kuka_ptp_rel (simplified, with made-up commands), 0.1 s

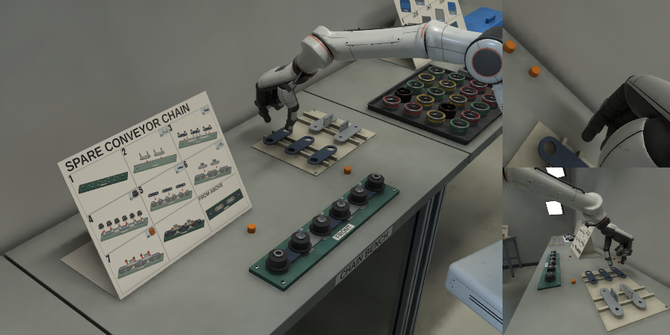R joints -22 32 76 -28 43 0, 768 260 74, 5 -16 -99, 95 32 -1, 30, tips 22 31 176, 22 103 178, 9 62 105, -14 57 94, -30 55 84. Torso joints 414. Base. Camera -556 1233 968, 70 -47 -54, -54 -84 3

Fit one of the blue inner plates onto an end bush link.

PTP_REL {A1 0.17, A2 0.14, A3 -0.11, A4 -0.02, A5 -0.20, A6 0.25}
GRIP(30.4)
